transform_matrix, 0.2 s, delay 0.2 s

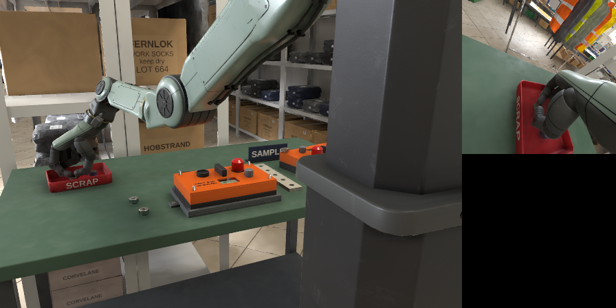R 727 361 19, 0 0 -100, 37 93 0, 0, tips 22 44 128, 25 68 130, 8 54 76, -14 52 67. Base. Camera -326 281 367, 90 -33 -28, -34 -94 0
matrix: -0.929 0.369 0.000 0.727 0.369 0.929 -0.002 0.361 -0.001 -0.002 -1.000 0.019; gripper: 0.000; thumb: 0.022 0.044 0.128; index: 0.025 0.068 0.130; middle: 0.008 0.054 0.076; ring: -0.014 0.052 0.067
base: 0.000 0.000 0.000

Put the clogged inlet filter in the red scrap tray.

matrix: -0.929 0.369 0.003 0.726 0.369 0.929 -0.002 0.361 -0.003 -0.001 -1.000 0.007; thumb: 0.022 0.045 0.127; index: 0.025 0.067 0.130; middle: 0.008 0.053 0.076
